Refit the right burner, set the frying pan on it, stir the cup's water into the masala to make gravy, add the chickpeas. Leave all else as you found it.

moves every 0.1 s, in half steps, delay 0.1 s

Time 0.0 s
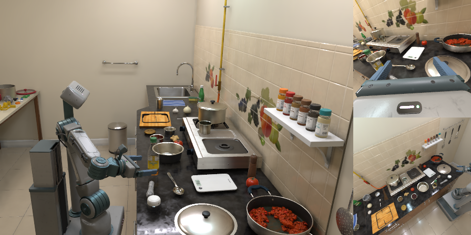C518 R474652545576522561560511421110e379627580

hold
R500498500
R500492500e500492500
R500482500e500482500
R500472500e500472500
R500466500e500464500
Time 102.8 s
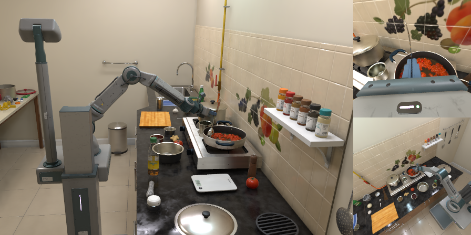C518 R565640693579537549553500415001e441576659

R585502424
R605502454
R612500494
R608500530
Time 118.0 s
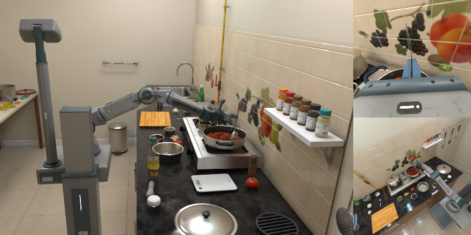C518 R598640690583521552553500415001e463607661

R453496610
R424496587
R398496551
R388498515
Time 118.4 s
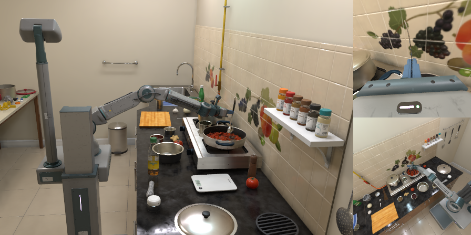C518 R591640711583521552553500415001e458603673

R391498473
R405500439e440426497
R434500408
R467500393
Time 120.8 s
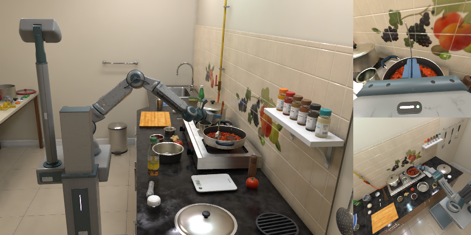C518 R571640684583521552553500415001e447583666

hold
hold
hold
hold
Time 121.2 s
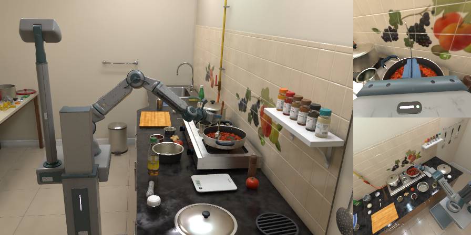C518 R571640684583521552553500415001e447583666

hold
hold
hold
hold
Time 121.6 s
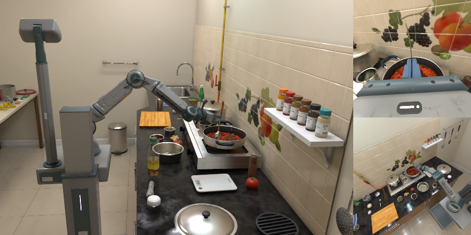C518 R571640684583521552553500415001e447583666

hold
hold
hold
hold
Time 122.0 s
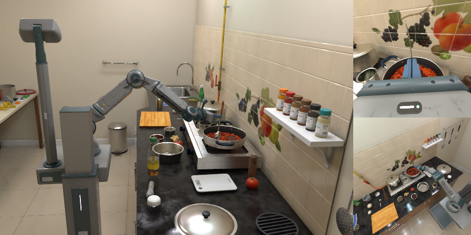C518 R571640684583521552553500415001e447583666

hold
hold
hold
hold
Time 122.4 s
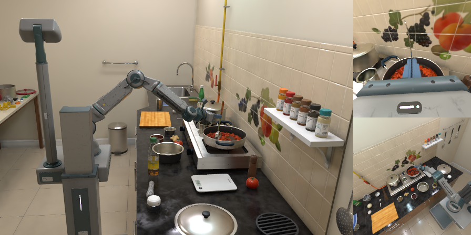C518 R571640684583521552553500415001e447583666

R544500484
R587500473
R616502485
R611502519
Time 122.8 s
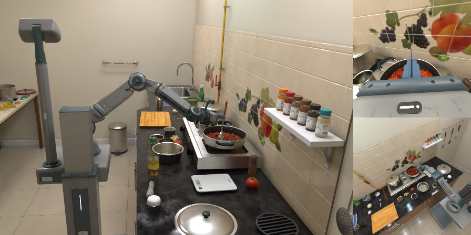C518 R579640682583521552553500415001e452589664

R590498561
R567498589
R532498610
R497498615
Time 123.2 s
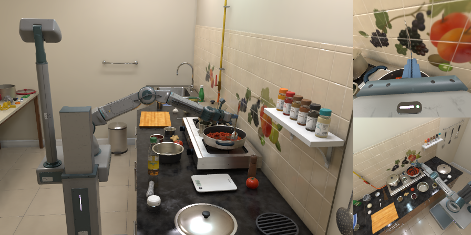C518 R598640691583521552553500415001e463608663

R455496605e466466565
R423498585e443430568
R399498553
R388498515
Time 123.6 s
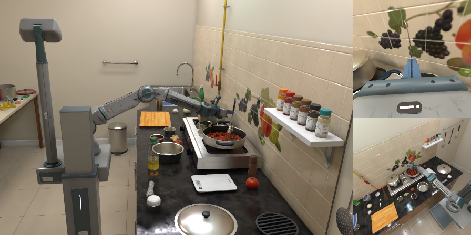C518 R591640711583521552553500415001e458604675

R393498472
R405498439
R435498410
R466498391
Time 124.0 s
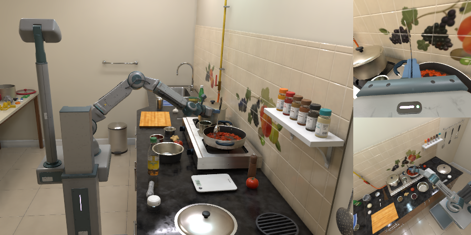C518 R570640709583520551553500415001e444586679

R508500385
R544500394
R579500418
R598502447e567570469
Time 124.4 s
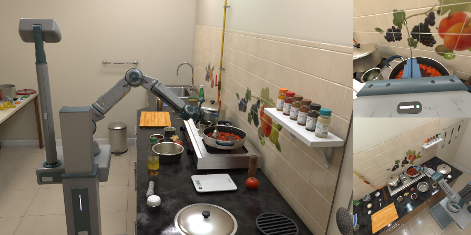C518 R569640687583521551553500415001e445583669

R609500488
R610500524
R593498562
R569500588
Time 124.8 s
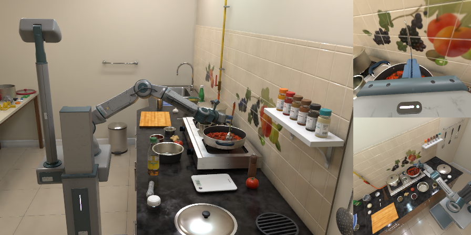C518 R590640683583521552553500415001e459599664

R530498610
R495498615
R456496606e464468566
R424496587e443432568
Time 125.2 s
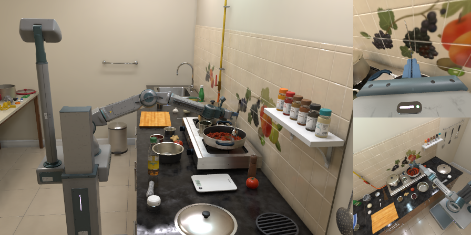C518 R598640702583521552553500415001e463611669

R399498553e427408558
R388498515e422404541
R392498470
R405498439
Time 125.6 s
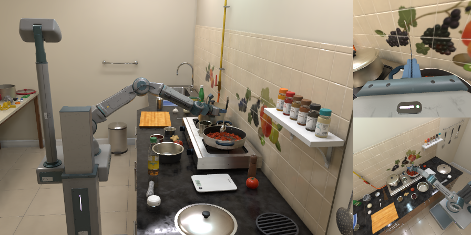C518 R580640714583521552553500415001e450595681

R434498408
R467500393
R509500387
R544500394
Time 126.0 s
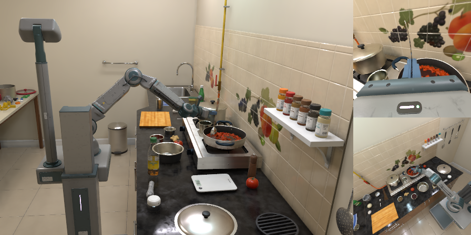C518 R566640698583520551553500415001e442583677

R576500417
R598502447
R610502486e568588476
R610500521e565600486
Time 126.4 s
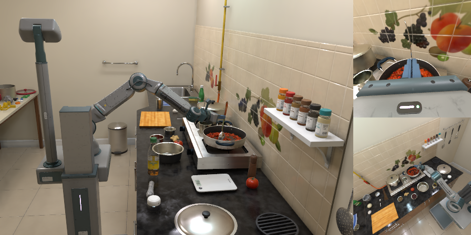C518 R579640681583521552553500415001e452590667

R591498563
R569498588
R530498609
R497498615
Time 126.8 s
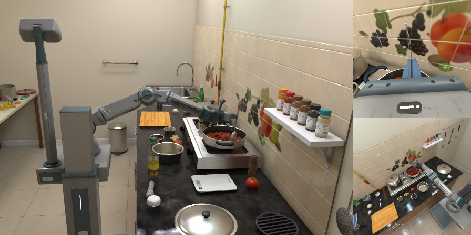C518 R598640691583521552553500415001e463609666

R455496609e463468567
R424498587e442434571
R398496551e426410561
R387498516
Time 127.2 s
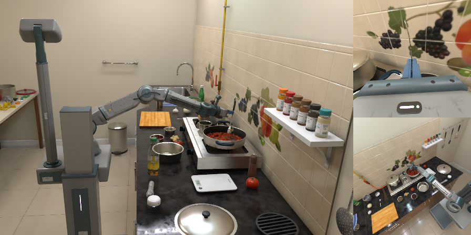C518 R591640711583521552553500415001e457605678

R391498473
R406498441
R435498410
R466500391
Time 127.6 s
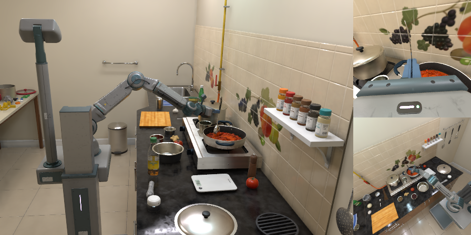C518 R570640709583520551553500415001e443588682

R508500385
R544500394
R578500416e560548460
R598500447
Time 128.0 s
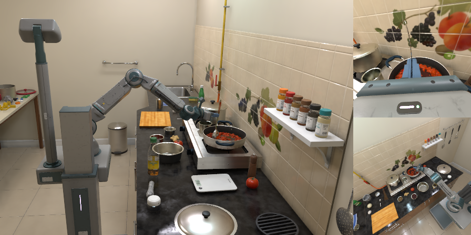C518 R569640687583521551553500415001e445585673

R611500487
R610500521
R592500560
R567500589
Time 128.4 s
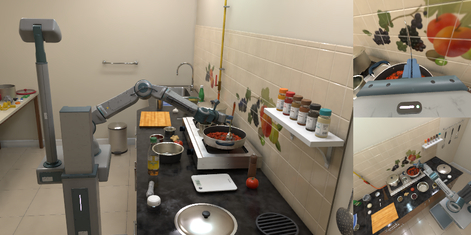C518 R590640682583521552553500415001e459601667

R530498610
R496498617e489518553
R454498607e463470571
R424498587
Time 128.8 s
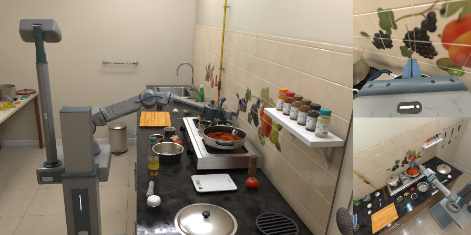C518 R598640702583521552553500415001e463612671

R400498550
R388498515
R391496473
R404498442e440426502
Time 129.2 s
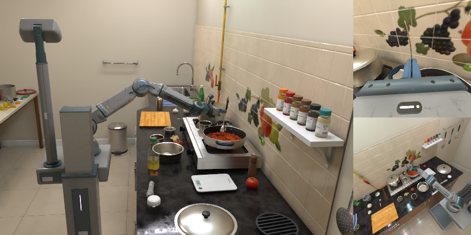C518 R580640714583521552553500415001e449596684

R435498410e466448482
R466500391
R508500385
R536500396
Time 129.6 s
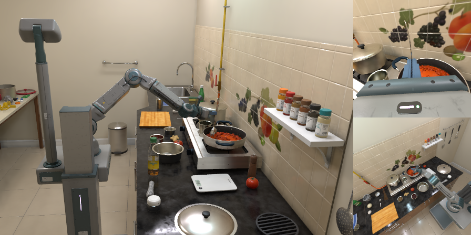C518 R566640699583520551553500415001e441585681

R536500434
hold
hold
hold
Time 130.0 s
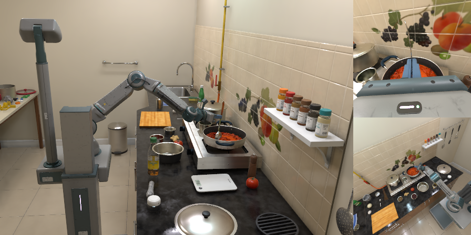C518 R571640684583521552553500415001e447587674

hold
hold
hold
hold
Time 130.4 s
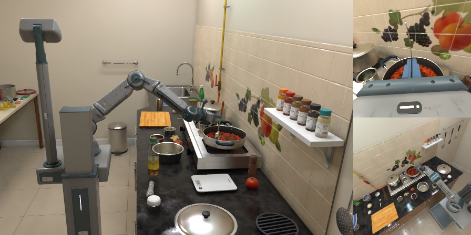C518 R571640684583521552553500415001e447587674

hold
hold
hold
hold
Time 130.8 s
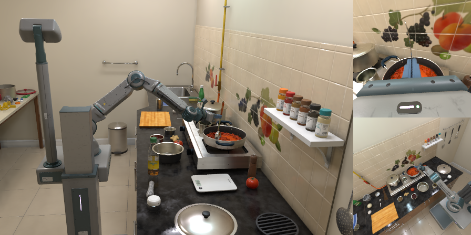C518 R571640684583521552553500415001e447587674

hold
hold
hold
R478500541
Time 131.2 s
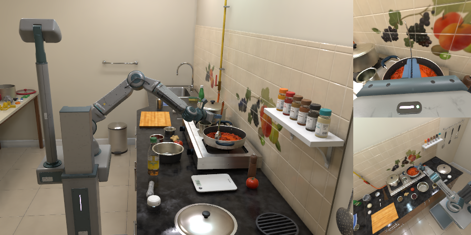C518 R571640684583521552553500415001e447587674

R461500581
R470498615e465492554
R505498613
R549502598
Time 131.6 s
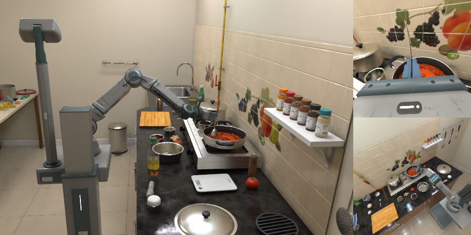C518 R566639698583521552553500415001e442584680

R579502578
R600500545
R611498510
R609498466
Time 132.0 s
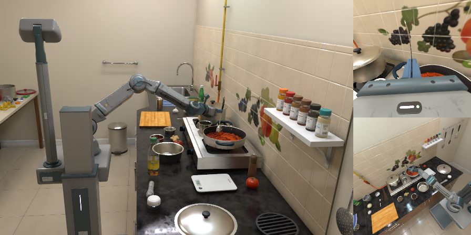C518 R579640714583521552553500415001e449596684

R593498431
R564498401
R531498387e529522442
R490498386e499474464
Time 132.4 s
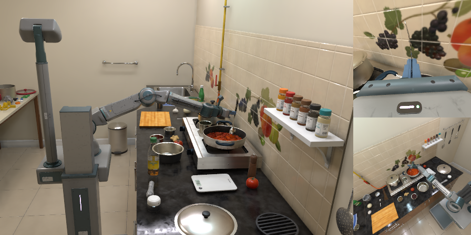C518 R598640704583521552553500415001e462611672

R454498398
R419496423
R397496450
R388498493
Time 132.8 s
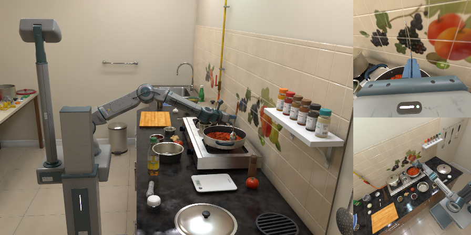C518 R591640683583521551553500415001e459601667

R390500530
R409502568e435442548
R432500594
R471502612
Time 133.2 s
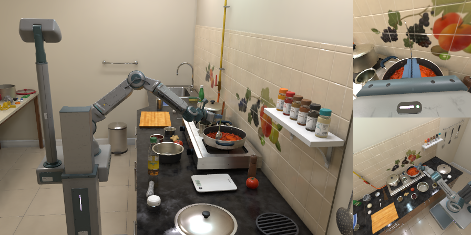C518 R570639686583520551552500415001e446585672

R508500615
R548502601
R578500581
R600500545
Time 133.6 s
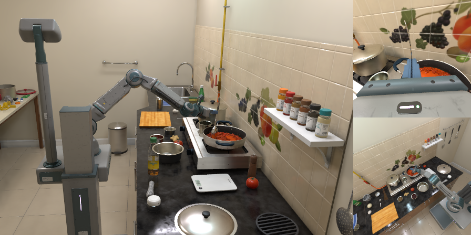C518 R570640708583521552553500415001e443587681

R611500510
R608500464
R593500431
R564498401
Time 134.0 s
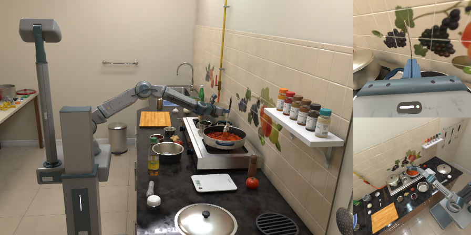C518 R591640713583521552553500415001e457604677

R529498388e526522446
R490498386
R454498398
R421498422
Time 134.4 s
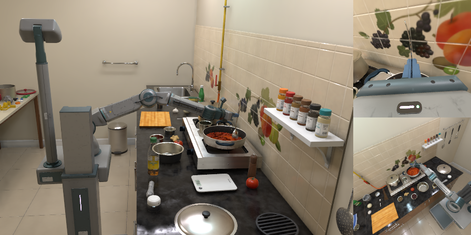C518 R598640692583521552553500415001e463609666

R398498452
R387498496
R390498530e430420534
R409500568
